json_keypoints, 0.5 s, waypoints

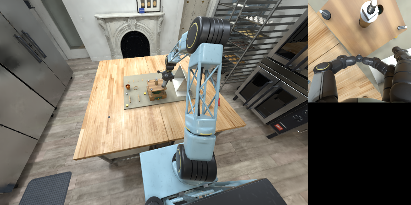R 773 -100 1090, 8 7 -99, 79 -61 2, 14, tips 0 -20 158, 30 100 173, 0 17 160, -30 105 172. Base. Camera 15 186 1792, 62 -14 -77, -22 -98 0
{"arm": {"points": [764.2, -109.1, 1209.7, 759.9, -89.9, 1090.1, 786.7, -110.8, 1090.7], "thumb": [0.0, -20.4, 157.8], "index": [30.3, 99.8, 173.4], "middle": [0.0, 16.9, 160.1], "ring": [-30.3, 104.9, 171.9]}, "base": [0.0, 0.0, 0.000]}

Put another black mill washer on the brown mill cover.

{"arm": {"points": [763.7, -109.1, 1203.4, 765.2, -94.2, 1084.0, 781.0, -106.5, 1084.3], "thumb": [0.0, -16.8, 155.8], "index": [30.3, 100.3, 173.4], "middle": [0.0, 11.8, 157.9], "ring": [-30.3, 105.4, 171.6]}}
